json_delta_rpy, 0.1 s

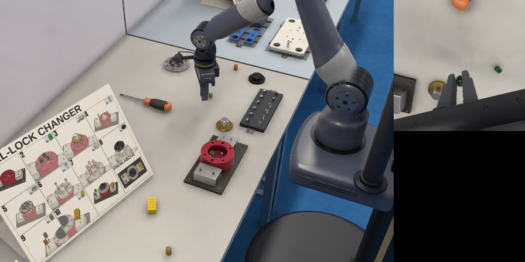R 504 -9 81, 0 -1 -100, 55 -83 0, 12. Base. Camera 5 1190 1069, 30 -69 -66, -91 -40 0

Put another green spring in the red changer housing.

{"arm": {"position": {"x": -13.5, "y": 19.7, "z": 1.1}, "rotation": {"roll": -0.3, "pitch": -0.2, "yaw": 2.8}, "grip": 0.09}}
